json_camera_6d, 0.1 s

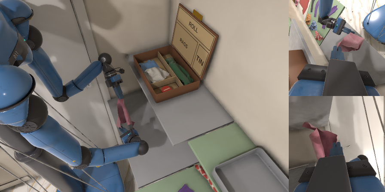R -139 205 1215, -56 -30 77, -78 50 -37, 2. L -135 5 1123, 37 92 16, -61 11 79, 2. Base. Camera 1196, -5 -65 -75
{"right": {"position": [-0.139, 0.205, 1.215], "rotation": [0.274, 0.810, 0.518, -0.782, 0.501, -0.371], "gripper": 0.002}, "left": {"position": [-0.135, 0.005, 1.123], "rotation": [-0.703, 0.385, -0.598, -0.609, 0.106, 0.786], "gripper": 0.002}, "base": [0.000, 0.000, 0.000]}

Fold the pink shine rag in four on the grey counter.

{"right": {"position": [-0.136, 0.211, 1.201], "rotation": [0.311, 0.844, 0.437, -0.817, 0.472, -0.330], "gripper": 0.000}, "left": {"position": [-0.135, 0.006, 1.126], "rotation": [-0.609, 0.388, -0.692, -0.693, 0.164, 0.702], "gripper": 0.006}, "base": [0.000, 0.000, 0.000]}
